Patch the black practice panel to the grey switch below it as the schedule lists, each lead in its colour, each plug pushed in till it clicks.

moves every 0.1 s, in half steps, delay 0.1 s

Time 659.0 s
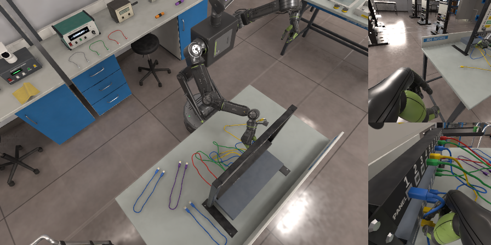C560 R592805371543577453422505438001t512535623i516557626m506545563r490543556l478542551e527776450 L668759562445576466447500585014t515474624i515433626m507456574r490460566l479461560e643686554

R526502492
hold
R521502497
hold
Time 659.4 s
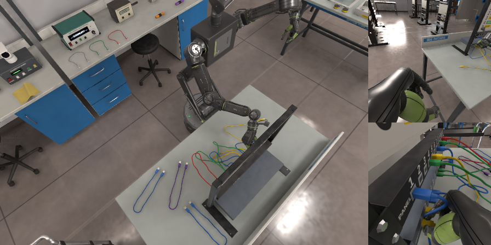C560 R593804370543577453422505438001t512535623i516557626m506545563r490543556l478542551e529775450 L668759562445576466447500585014t515474624i515433626m507456574r490460566l479461560e643686554

hold
R514502498
R506502499
R500502502e485502494
R493500503
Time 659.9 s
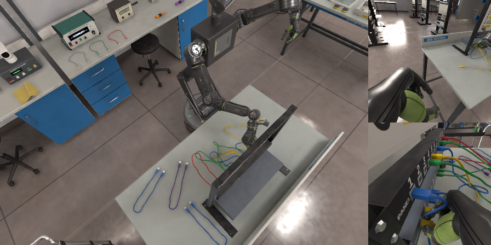C560 R592804371544577453423505437001t513535623i516557626m506545563r490543556l478542551e526776449 L668759562445576466447500585014t515474624i515433626m507456574r490460566l479461560e643686554

Rt506531486i507464481
R498500502
hold
Rt506533485i507464480
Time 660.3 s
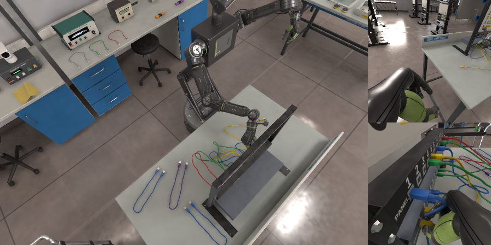C560 R592804371544577453423506437001t513534624i516556626m506545563r490543556l478542551e525776449 L669759562445576466447500585014t515474624i515433626m507456574r490460566l479461560e643686554

hold
R500500500
R500500498t505532486i507464481
Rt504525490i505473487m500500502r500499502l501499501
Rt502510497i501492496m500500504r500499503l501498505
Rt502498500i499506499m500498508r500498508
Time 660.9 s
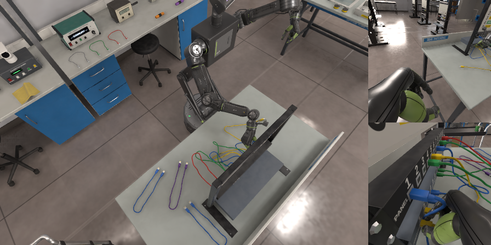C560 R592804371544577453423506436002t513533624i516556626m506545564r490542557l478542552e525776449 L669759562445576466447500585014t515474624i515433626m507456574r490460566l479461560e643686554

Rt502497500i499508499m500499509r500499505
Ri499507499
Rt501497501i499506500m500500502r500500502l500500502
Rt500499500i499506500m500500501
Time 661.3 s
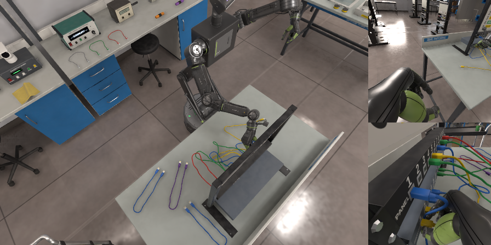C560 R593805371544577454423506436006t515531624i516561624m507543573r490541563l478540556e525776449 L669759562445576466447500585014t515474624i515433626m507456574r490460566l479461560e643686554

Ri499505501r500500502
Rt500501500i499505501r500500502l500500501
Rl500500501
hold
Ri499505502
R494498499l501499501
R494494501
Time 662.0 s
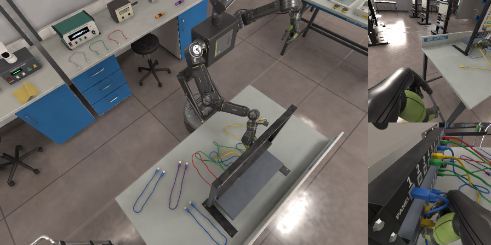C560 R593805371544577454423506436008t515530624i515563625m507543574r490541566l478540559e525776449 L669759562445576466447500585014t515474624i515433626m507456574r490460566l479461560e643686554

R489488504t500496500i499509501
R482474513i499509500
R472464524500498500500
R460458538498496502500i500504500
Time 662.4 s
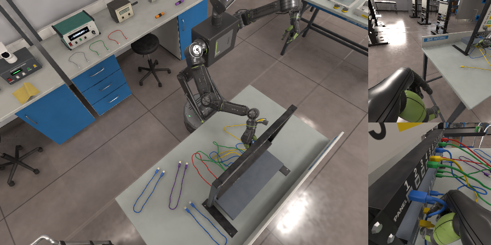C560 R590801373544577453423506436015t515527624i514571626m507543574r490541566l479539559e521777448 L669759561445576466447500585014t515474624i515433626m507456574r490460566l479461560e643686554

R448458551495496503500i501497500
R443460558497496504500i501495500
R445464556497496504500e441510499
R459472542497496504500
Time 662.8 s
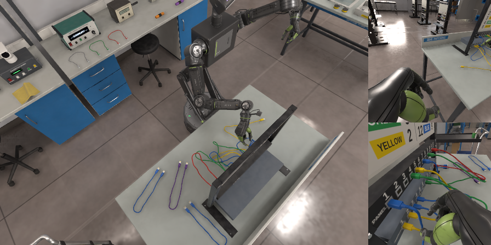C560 R579792384544577453425502434015t515527624i515569626m507543574r490540566l479539559e508781449 L668759562445576466447500585014t515474624i515433626m507456574r490460566l479461560e643686554

R473484528
R488492514500498502500
hold
hold
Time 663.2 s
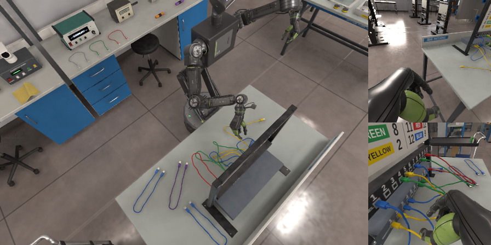C560 R575790389543577453426500432014t515526624i515568626m507543574r490540566l479539559e504782449 L669759562445576466447500585014t515474624i515433626m507456574r490460566l479461560e643686554

hold
R491492509
R479482519
R465474529500494500500
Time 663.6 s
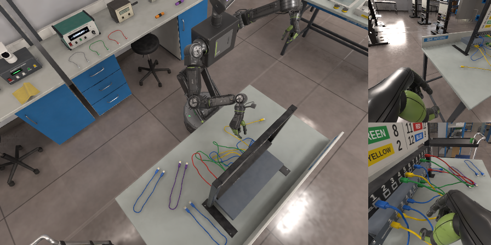C560 R573788391543577453426500432014t515526624i515568626m507543574r490540566l479539559e503782449 L669759562445576466447500585014t515474624i515433626m507456574r490460566l479461560e643686554

R454470536500486500500
R449472531500478498500
R450476523502470498500e413484499
R453480517502464500500e405474500
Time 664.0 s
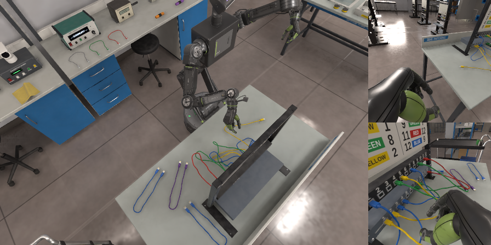C560 R564782398551577460438501422014t515526624i515568626m507543574r490540566l479539559e488780449 L669759562445576466447500585014t515474624i515433626m507456574r490460566l479461560e643686554

R455480515500464500500e402468505
R455480515500464500500
R455480515500462500500
R455480515500462498500
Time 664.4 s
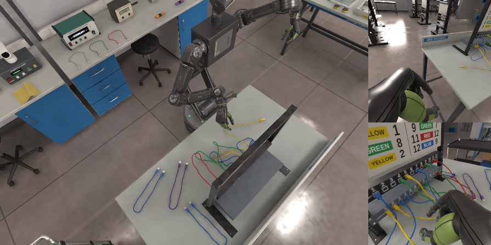C560 R554779402559577475461500408014t515526624i515568626m507543574r490541566l479539559e466772452 L669759561445576466447500585014t515474624i515433626m507456574r490460566l479461560e643686554

R455478515500464498500
R455478515500464500500
R459480518500462500500e428448538
R461480518502462500500e451490545
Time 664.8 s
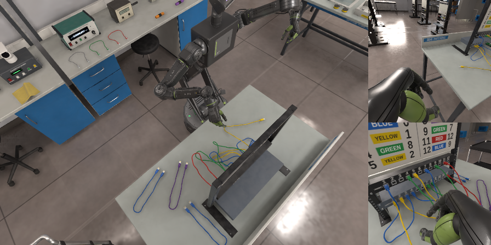C560 R546774406564576493488500401014t515526624i515568626m507543574r490541566l479539559e447758458 L668759561445576466447500585014t515474624i515433626m507456574r490460566l479461560e643686554

R457480516502464500500e464514549
R455480513500464500500e473516544
R457480516500462500500e478514537
R459480516500462500500e486512528
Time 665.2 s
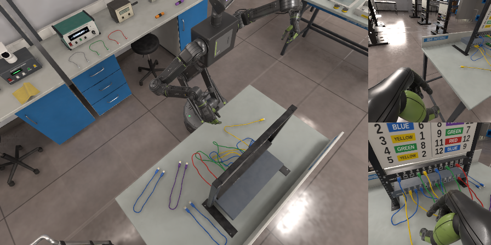C560 R537771410564577511516501401014t515526624i515568626m507543574r490541566l479539559e441761468 L668759561445576466447500585014t515474624i515433626m507456574r490460566l479461560e643686554

R459478518500462500500e491510521
R459480518500462500500e494508515
R459480518500462500500e497504508
R459480518500462500500
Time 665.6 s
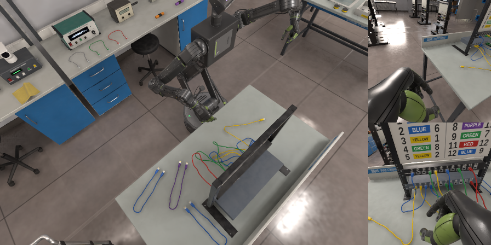C560 R527766414558577527542500409014t515526624i515568626m507543574r490541566l479539559e440763471 L668759561445576466447500585014t515474624i515433626m507456574r490460566l479461560e643686554

R461480518500462500500
R461480518500462498500
R461478518502462500500
R463478517500464500500
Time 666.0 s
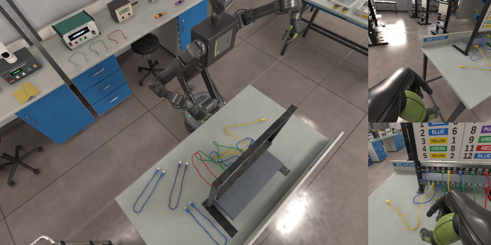C560 R518762418549576542565500424014t515526624i515568626m507543574r490541566l479539559e440762470 L668759561445576466447500585014t515474624i515433626m507456574r490460566l479461560e643686554

R465480515500468500500
R474486512500476500500
R484490510500484500500
hold
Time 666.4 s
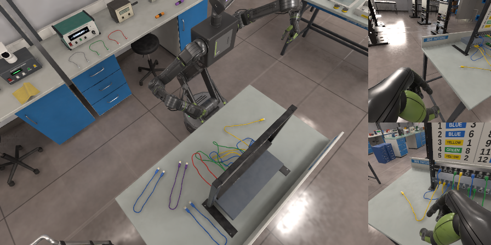C560 R513760420541576550578499437014t515526624i515568626m507543574r490541566l479539559e441760467 L668759561445576466447500585014t515474624i515433626m507456574r490460566l479461560e643686554

R497498504
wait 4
R502498502
R501498504
hold
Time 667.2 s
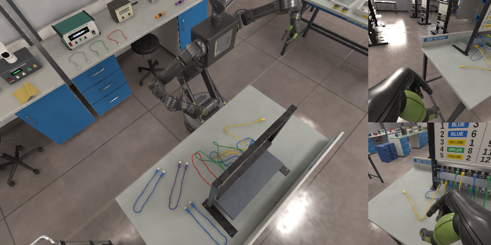C560 R512760421540576551578500438014t515526624i515568626m507543574r490541566l479539559e441760467 L668759561445576466447500585014t515474624i515433626m507456574r490460566l479461560e643686554

hold
hold
L502500502
L507502505500494500500
L519508511500484500500e510512501
